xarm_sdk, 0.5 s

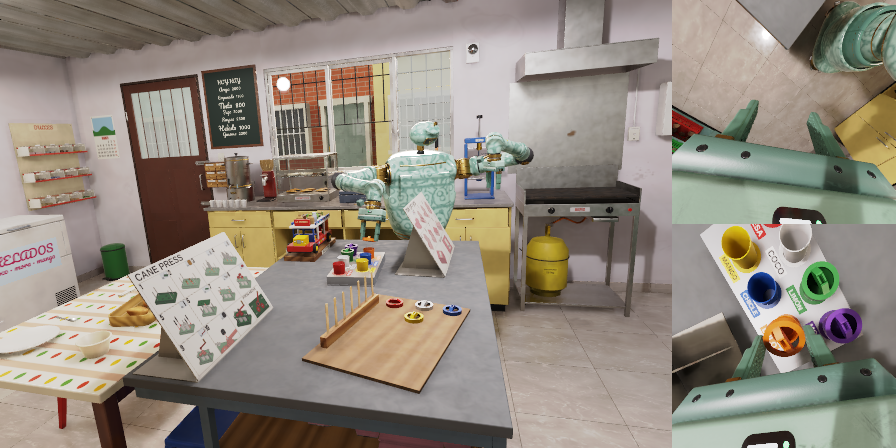R 611 -409 981, 29 -23 -93, -62 -78 0, 53. L 397 251 1122, 1 -1 -100, -100 -6 -1, 69. Base. Camera 2246 -726 1413, -97 11 -21, 12 99 -7
right.set_servo_cartesian([610.7, -409.0, 980.5, -179.8, -21.6, -38.4])
right.set_gripper_position(413)
left.set_servo_cartesian([397.5, 250.7, 1121.9, -179.5, -0.6, -86.3])
left.set_gripper_position(533)
base.move(0.0, 0.0, 0.0)

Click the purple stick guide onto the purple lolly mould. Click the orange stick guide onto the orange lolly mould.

right.set_servo_cartesian([612.3, -409.2, 959.3, -180.0, -21.5, -38.4])
right.set_gripper_position(325)
left.set_servo_cartesian([397.4, 250.6, 1121.9, -179.5, -0.6, -86.3])
